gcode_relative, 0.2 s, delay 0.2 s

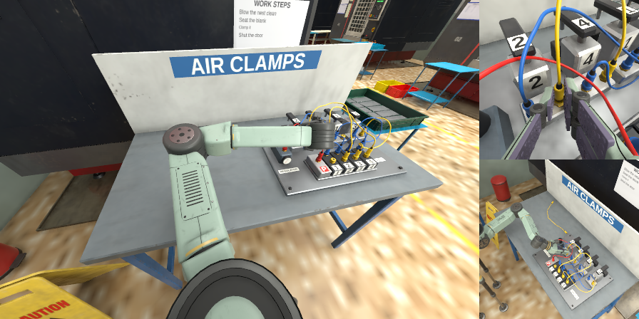R 768 -322 89, 76 -28 -59, -35 -93 -1, 12. Base. Head -4 44. Camera 237 -5 491, 72 -5 -69, -7 -100 0

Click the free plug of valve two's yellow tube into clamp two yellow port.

G91 G1 X0.2 Y0.1 Z0.0 A0.0 B0.0 C0.0 S0.4
